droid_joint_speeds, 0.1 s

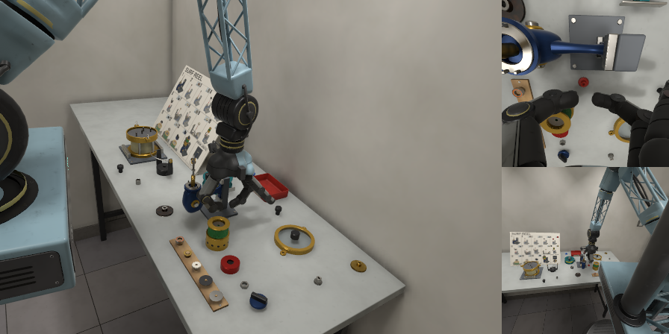R joints -27 40 -3 125 6 15 14, 529 217 61, 0 0 -100, 99 10 0, 19, tips 0 -22 158, 30 123 158, 0 20 160, -30 123 158. Torso joints 580. Camera 199 -487 603, 43 77 -47, 90 -43 11

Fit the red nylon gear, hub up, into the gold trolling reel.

[0.02, 0.13, 0.02, -0.03, 0.01, -0.10, -0.01, 0.88, 0.000, 0.000, 0.000, 0.000, 0.000, 0.000, 0.000, 0.000, 0.000, 0.000, 0.000, 0.000, 0.000]
